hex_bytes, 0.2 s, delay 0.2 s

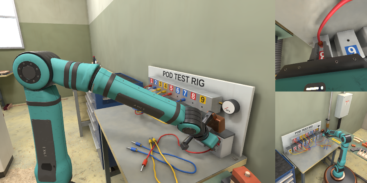R 320 431 577, 61 74 29, -44 0 90, 14. Camera 479, -1 28 96, 100 2 0

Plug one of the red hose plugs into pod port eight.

80280080F7FA806804C04
